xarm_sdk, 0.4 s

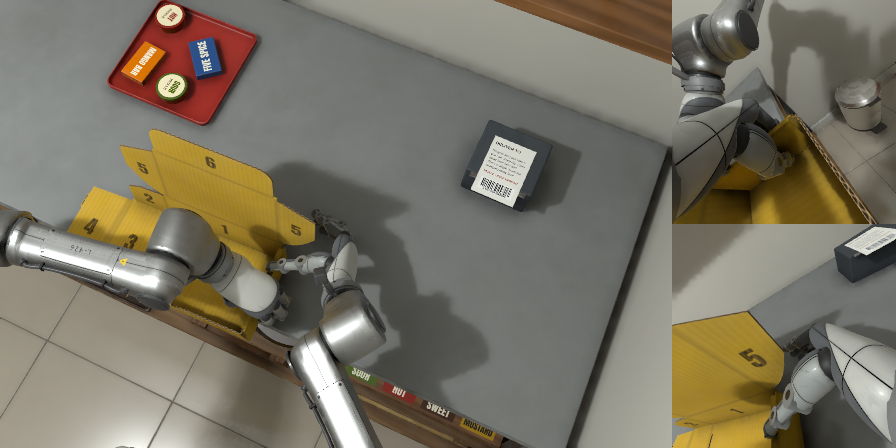R 693 -183 73, 9 88 -47, 93 -25 -28, 104, tips 8 -13 132, 25 112 135, 6 113 135, -11 113 131. L 566 -169 24, 5 -1 -100, 4 100 0, 3, tips 17 -41 133, 24 -60 135, 6 -60 134, -11 -60 129. Base. Camera 326 -431 1253, 33 16 -93, 42 -91 -1
right.set_servo_cartesian([692.6, -182.9, 72.9, -148.8, -56.9, 48.2])
right.set_gripper_position(850)
right.move_thumb(8.4, -12.7, 132.2)
right.move_index(25.0, 111.5, 135.2)
right.move_middle(6.5, 112.6, 135.3)
right.move_ring(-11.3, 113.1, 131.2)
left.set_servo_cartesian([565.9, -169.3, 24.0, -179.8, 2.9, 177.6])
left.set_gripper_position(25)
left.move_thumb(17.1, -41.0, 132.6)
left.move_index(24.0, -60.5, 135.1)
left.move_middle(6.3, -60.1, 134.1)
left.move_ring(-11.0, -59.5, 129.5)
base.move(0.0, 0.0, 0.0)

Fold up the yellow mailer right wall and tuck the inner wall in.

right.set_servo_cartesian([690.9, -183.0, 62.8, -152.4, -57.1, 51.3])
right.set_gripper_position(768)
right.move_thumb(9.4, -7.7, 134.1)
right.move_index(25.0, 113.3, 134.7)
right.move_middle(6.5, 112.3, 135.4)
right.move_ring(-11.3, 112.7, 131.2)
left.set_servo_cartesian([566.1, -169.4, 24.2, -179.9, 2.9, 177.5])
left.set_gripper_position(0)
left.move_thumb(17.1, -40.9, 131.6)
left.move_index(23.6, -60.4, 135.1)
left.move_middle(5.5, -60.0, 134.1)
left.move_ring(-11.0, -60.5, 129.5)
base.move(-0.1, 0.0, 0.0)
